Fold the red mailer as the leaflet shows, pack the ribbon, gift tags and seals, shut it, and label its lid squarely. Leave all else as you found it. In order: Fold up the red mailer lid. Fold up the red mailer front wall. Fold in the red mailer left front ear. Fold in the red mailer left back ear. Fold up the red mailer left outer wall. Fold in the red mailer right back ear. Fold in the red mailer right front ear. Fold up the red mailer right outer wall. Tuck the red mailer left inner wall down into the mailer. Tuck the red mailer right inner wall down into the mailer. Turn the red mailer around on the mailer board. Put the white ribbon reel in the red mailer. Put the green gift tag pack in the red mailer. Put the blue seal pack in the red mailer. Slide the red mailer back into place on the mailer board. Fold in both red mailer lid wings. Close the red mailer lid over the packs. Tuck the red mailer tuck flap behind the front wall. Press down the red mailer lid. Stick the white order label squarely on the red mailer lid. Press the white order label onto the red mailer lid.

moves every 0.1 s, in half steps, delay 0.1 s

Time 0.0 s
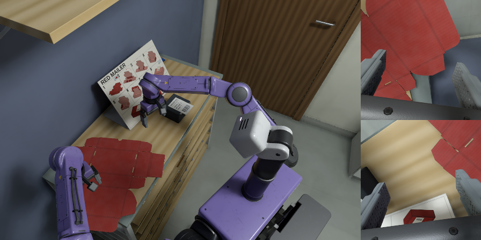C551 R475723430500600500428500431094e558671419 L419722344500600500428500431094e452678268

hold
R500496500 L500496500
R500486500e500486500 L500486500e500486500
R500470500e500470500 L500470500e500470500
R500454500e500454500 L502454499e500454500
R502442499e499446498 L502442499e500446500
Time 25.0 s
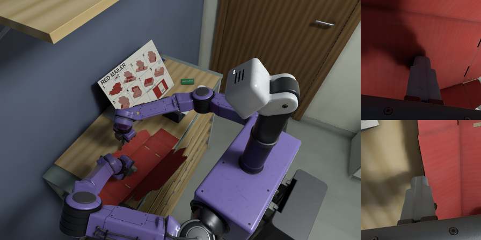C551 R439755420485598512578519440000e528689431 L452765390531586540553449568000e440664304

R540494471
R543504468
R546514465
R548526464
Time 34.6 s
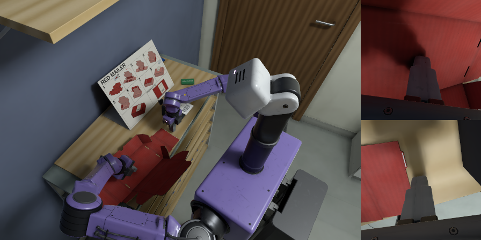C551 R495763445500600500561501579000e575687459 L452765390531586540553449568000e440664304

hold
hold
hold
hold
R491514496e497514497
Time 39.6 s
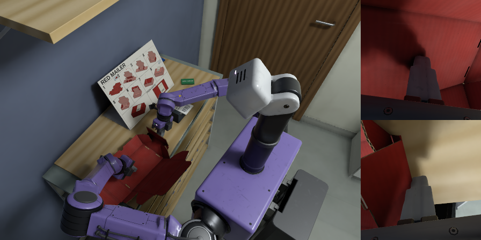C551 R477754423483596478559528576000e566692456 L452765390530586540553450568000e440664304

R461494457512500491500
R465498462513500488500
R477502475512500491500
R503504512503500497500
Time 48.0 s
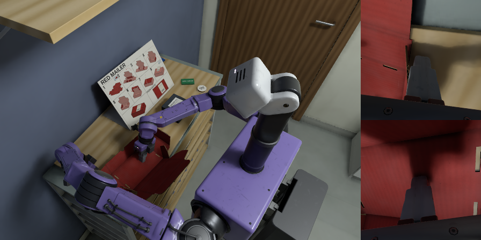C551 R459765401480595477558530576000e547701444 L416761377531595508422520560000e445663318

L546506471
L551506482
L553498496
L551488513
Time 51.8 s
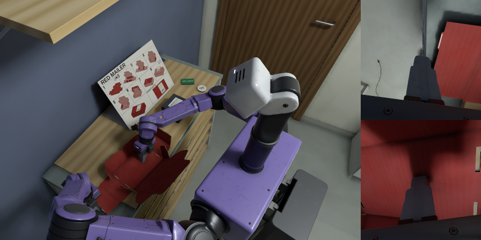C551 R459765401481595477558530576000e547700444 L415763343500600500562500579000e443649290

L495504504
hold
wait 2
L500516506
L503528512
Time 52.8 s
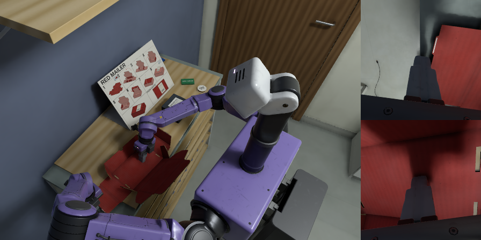C551 R459765401481595477558530576000e547700444 L416767345500600500562500579000e442652293

L502496508
L500490506
L502482506
L502474508
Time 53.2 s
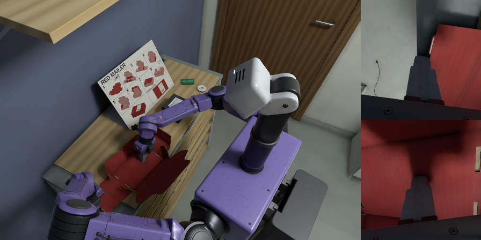C551 R459765401481596478558529576000e547700444 L417767345500600499561501579000e442651294

L503468510
L505464511e511474495
L508462514e512472497
L512462520
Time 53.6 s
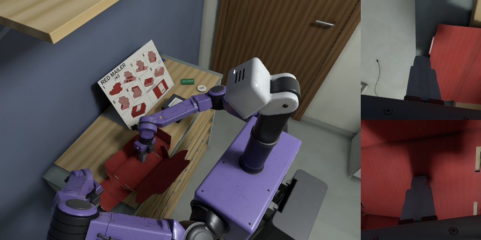C551 R459765401481596478558529576000e547700444 L418760346499600499561501579000e444647293

L518462528507500494500
L525464537514502490500
L532474547521500484500
L537488552522500482500
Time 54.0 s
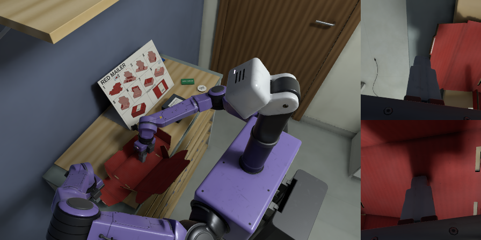C551 R459765401481596478558530576000e547700444 L421754351502600504561496579000e444644290

L537506552520500482500
L531520545517502485500
L512538520512500491500
L490550494
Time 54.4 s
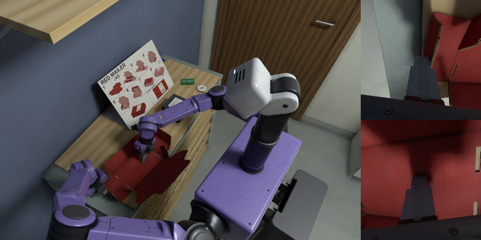C551 R459765401481596478558530576000e547700444 L427754359512598514561481577000e443649289

L480562479
L479564477
L486550487
L493532498
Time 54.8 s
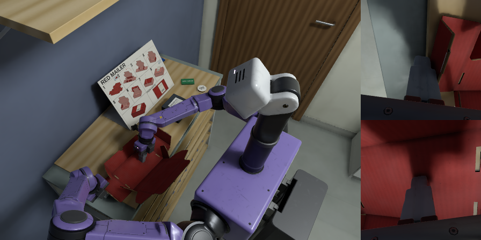C551 R459765401481595478558530576000e547700444 L425762356513598516560479577000e441654288

L500514508
L506506515
L511502518
L511502518
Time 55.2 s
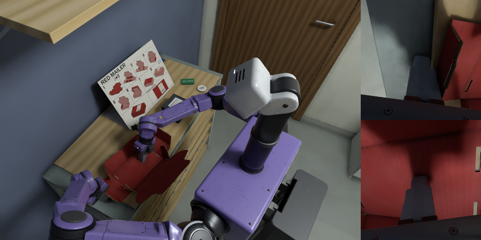C551 R459765401481595478558530576000e547700444 L425766356513598517560479577000e440656290

L508504512
hold
L499504504
hold
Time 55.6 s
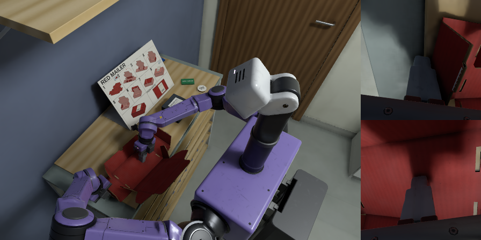C551 R459765401481596478558530576000e547700444 L427766358513598517560479577000e440656291

hold
L500502506
L502502508
L502498508502502499500
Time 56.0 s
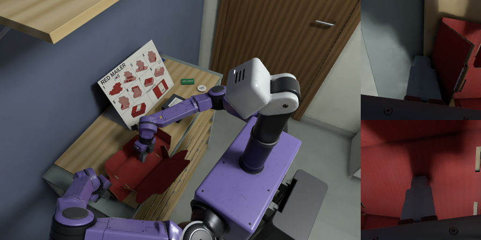C551 R459765401481596478558530576000e547700444 L427766358513598516560479577000e440656291

L502494508503502497500
L503484510507500494500e502494491
L505474511509500494500e504490482
L509466516509500494500
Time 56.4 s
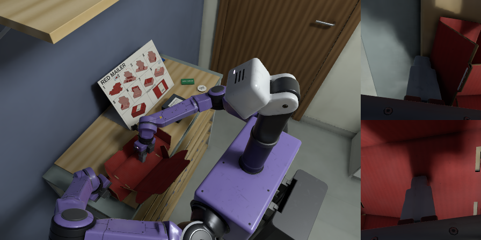C551 R459765401481596478558529576000e547700444 L427763359515597519560476577000e441655289

L512460522509500494500
L519458530507500494500
L525460537
L531468543498500501500
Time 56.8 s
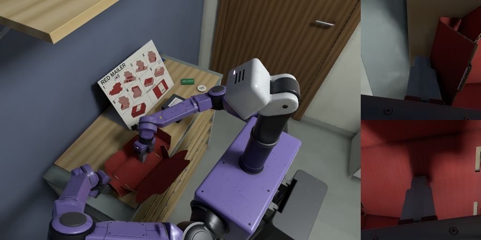C551 R459765401481596478558529576000e547700444 L430756362517596523559471576000e441652287

L534476547495500504500
L534486549489500507500
L532492549488500508500
L528500542486502508500
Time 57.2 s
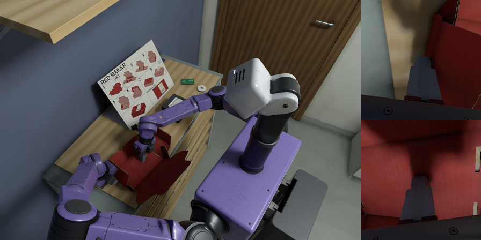C551 R459765401481596478558530576000e547701444 L436752370513597518560477577000e443648295

L522506535486502508500
L516508527488500509500
L509508518491500506500
L493504498500500500500
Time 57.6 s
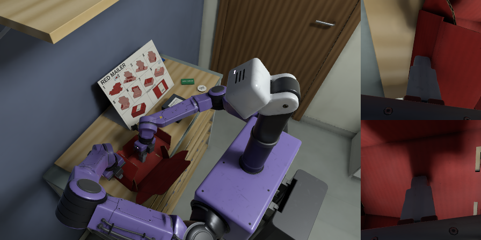C551 R459765401481595478558530576000e547701444 L440753375508599511561487578000e446645305

L477500475507500494500
L461500457510500491500
L454502446510500491500
L450498439e492508432
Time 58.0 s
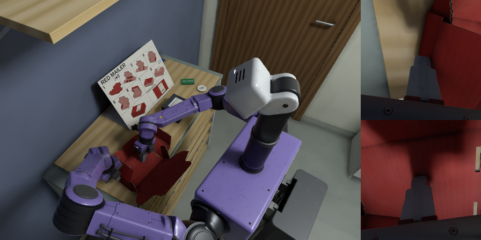C551 R459765401481595477558530576000e547701444 L435752369511598515561481577000e444647297

L448486440503494497500e499496436
L458462451499466498500e513470449
L473440468495432497500e523452463
L488426487493406496500e534434480
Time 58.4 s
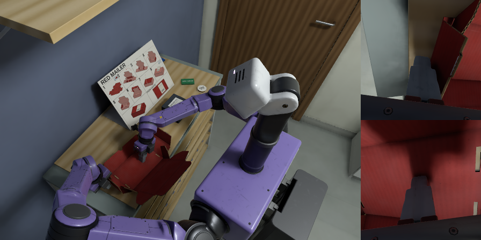C551 R459765401481595477558530576000e547701444 L429748361511598517552479583000e444646289

L498422499491396496540
L505428509493394496540
L514438519493396496540
L527460530493394496540
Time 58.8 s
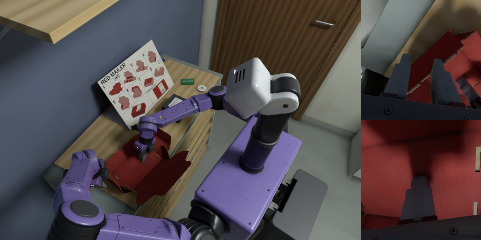C551 R459765401481595477558530576000e547700444 L429735360502598518495483598040e450634286

L538484541492396494540e548446578
L542508547492394494525
L542528547493402496500
L530552535495430497500
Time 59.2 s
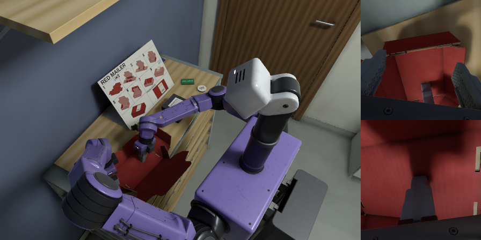C551 R459765401481595477558530576000e547701444 L437733368495599511432488573094e460623302

L518570522
L506560509
hold
L496512501
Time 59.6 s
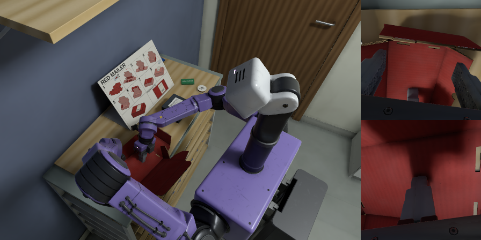C551 R459765401481595477558530576000e547701444 L440742370494599509422489561094e461626310

L497504503500500500500
hold
hold
L499518490499500498500
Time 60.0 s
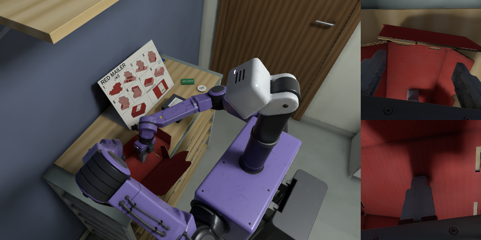C551 R459765401481595477558530576000e547701444 L440742370493599509422489561094e461626311

L503534481
L503538481
L501532489
L497520497
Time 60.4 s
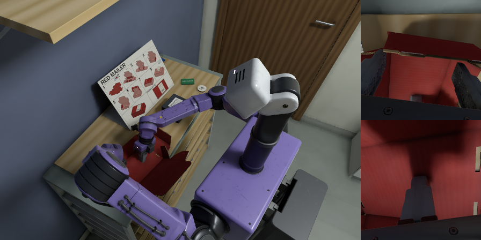C551 R459765401481595477558530576000e547701444 L441747368494599509422490561094e459628312

L494514502
L485512512502500501500
L473512522505500505500
L465512530509500510500
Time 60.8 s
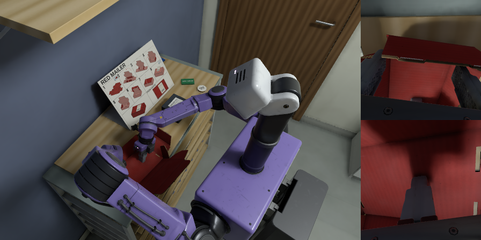C551 R459765401480595478558530576000e547701444 L439748368494599509422489562094e459629312

L463514531509500512500
L473518522502500501500
R501524498 L483522513495498491500
R501506498 L491524506489498484500
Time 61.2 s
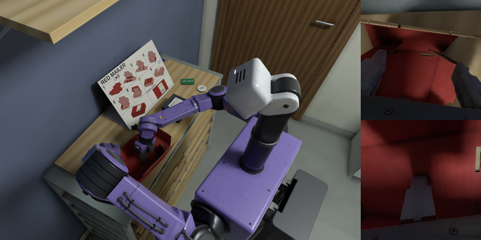C551 R459765401480595477558530576000e546701444 L434749372492599510422488562094e457632314

R502480499 L495524504490498486500
R506438507 L499520502
R513396517499500498500
R525374537498500492500
